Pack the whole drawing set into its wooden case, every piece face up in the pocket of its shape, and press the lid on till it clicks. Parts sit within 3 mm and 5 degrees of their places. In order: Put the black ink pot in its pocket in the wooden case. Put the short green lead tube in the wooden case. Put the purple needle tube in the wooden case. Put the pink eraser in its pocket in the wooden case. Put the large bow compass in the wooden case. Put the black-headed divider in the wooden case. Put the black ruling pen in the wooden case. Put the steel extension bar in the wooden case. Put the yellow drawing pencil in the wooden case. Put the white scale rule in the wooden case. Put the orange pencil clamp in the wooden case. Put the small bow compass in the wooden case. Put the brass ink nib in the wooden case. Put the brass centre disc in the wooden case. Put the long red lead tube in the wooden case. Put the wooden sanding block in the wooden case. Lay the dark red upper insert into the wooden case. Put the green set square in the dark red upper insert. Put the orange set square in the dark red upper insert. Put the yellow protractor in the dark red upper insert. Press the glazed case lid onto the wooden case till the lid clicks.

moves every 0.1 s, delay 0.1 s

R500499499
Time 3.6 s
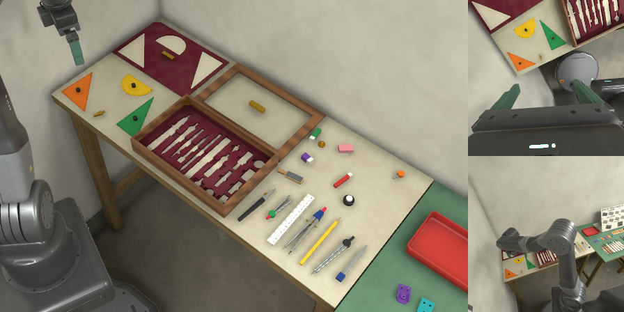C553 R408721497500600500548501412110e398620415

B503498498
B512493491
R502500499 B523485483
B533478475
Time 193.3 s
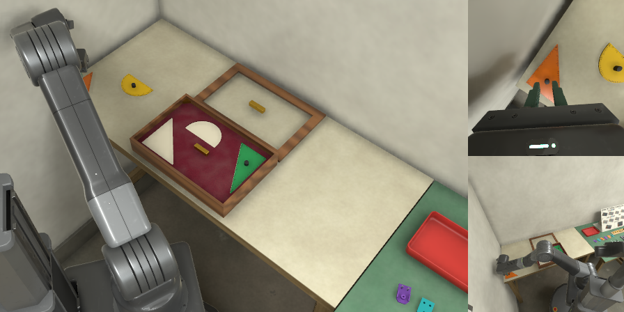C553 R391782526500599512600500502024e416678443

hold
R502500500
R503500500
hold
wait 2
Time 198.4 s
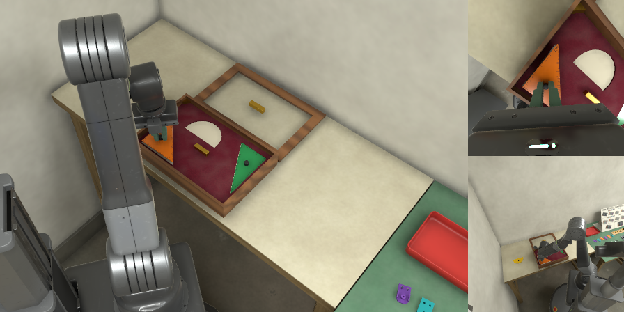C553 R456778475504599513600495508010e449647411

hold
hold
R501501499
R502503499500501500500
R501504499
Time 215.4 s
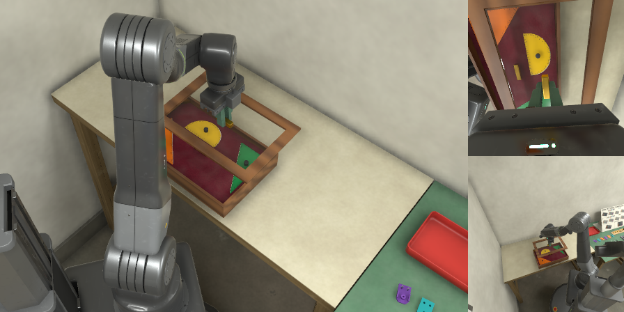C553 R496765475504600501565497576013e466647412

R485505478
R491505486
R496505493
R499504498
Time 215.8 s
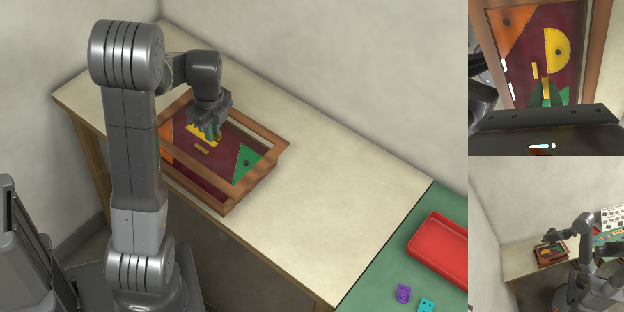C553 R490768467504600501565496576013e463644405

R501503500
R501501499
hold
R500499499
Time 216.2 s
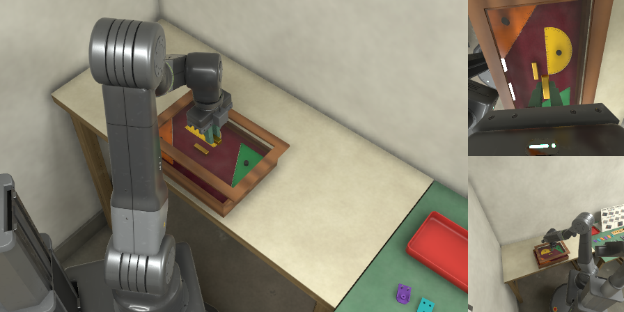C553 R491769467504600501565496576013e463645406

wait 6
R501499499
hold
R500499499
hold
R497499499500499499500
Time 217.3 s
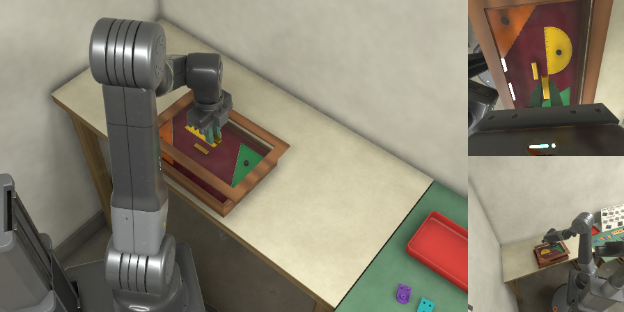C553 R491769467504600501565496576013e463645406

R491500500
R487501501
R487502501
R490503500500500500500
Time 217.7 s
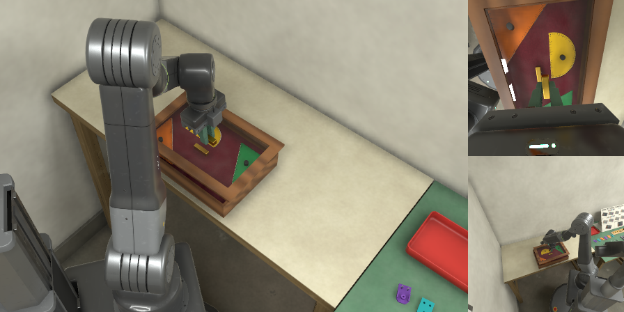C553 R487770467505600501564496576013e462645407

R494504499
R497504499
R498502499
R498503499499500501500
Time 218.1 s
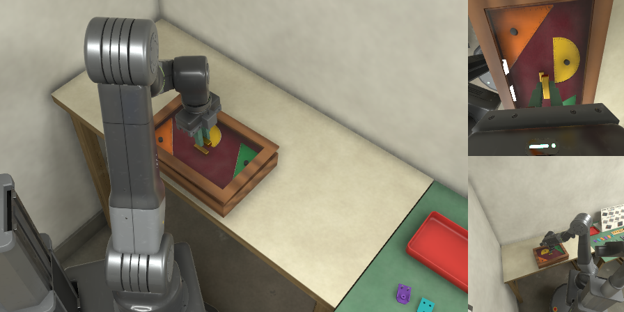C553 R484772467505600501564496576013e461645408

R499505499499500503500
R500505499499500504500
R501504499
R500502499500499501500
